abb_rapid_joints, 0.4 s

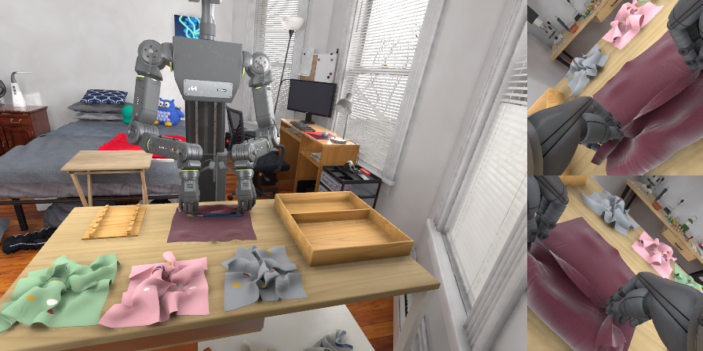R joints 14 12 -39 92 3 -76 40, 452 -67 31, -23 0 -97, 97 0 -23, 0, tips 15 40 104, 19 49 107, 3 36 103, -11 38 102, -23 40 92. L joints 11 13 -34 93 3 -76 35, 456 95 32, -23 1 -97, -97 0 23, 0, tips 14 -41 104, 19 -45 107, 3 -39 106, -11 -39 102, -24 -40 92. Torso joints 858. Base. Camera 1273 -71 499, -89 26 -37, 25 96 8
T_ROB_R: MoveAbsJ [13.6,12.1,-39.3,92.0,2.8,-76.3,40.1], vmax, fine, tool0;
T_ROB_R: g_MoveTo 0.0;
T_ROB_R: Set_thumb [15.0,40.5,104.4];
T_ROB_R: Set_index [19.4,49.5,107.4];
T_ROB_R: Set_middle [3.4,35.6,102.7];
T_ROB_R: Set_ring [-10.8,38.4,101.9];
T_ROB_R: Set_little [-23.4,39.9,91.9];
T_ROB_L: MoveAbsJ [11.4,12.7,-33.8,93.2,3.3,-76.4,34.7], vmax, fine, tool0;
T_ROB_L: g_MoveTo 0.0;
T_ROB_L: Set_thumb [13.8,-41.4,104.0];
T_ROB_L: Set_index [19.2,-45.4,106.5];
T_ROB_L: Set_middle [3.3,-39.3,105.7];
T_ROB_L: Set_ring [-10.7,-38.5,102.1];
T_ROB_L: Set_little [-23.6,-40.3,91.9];
Set_torso [857.9];
Set_base [0.0,0.0,0.0];

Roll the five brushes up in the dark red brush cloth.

T_ROB_R: MoveAbsJ [19.3,12.4,-41.9,85.9,8.9,-77.0,40.6], vmax, fine, tool0;
T_ROB_R: Set_thumb [20.0,80.6,76.2];
T_ROB_R: Set_index [14.7,18.8,92.5];
T_ROB_R: Set_middle [4.4,29.3,98.4];
T_ROB_R: Set_ring [-10.8,38.2,101.9];
T_ROB_R: Set_little [-23.3,39.9,91.9];
T_ROB_L: MoveAbsJ [16.0,12.1,-34.7,87.6,7.7,-77.9,33.9], vmax, fine, tool0;
T_ROB_L: Set_thumb [19.2,-80.4,76.9];
T_ROB_L: Set_index [14.6,-16.4,90.9];
T_ROB_L: Set_middle [4.6,-26.8,98.1];
T_ROB_L: Set_little [-23.5,-40.9,91.9];
Set_base [-0.1,0.0,0.0];
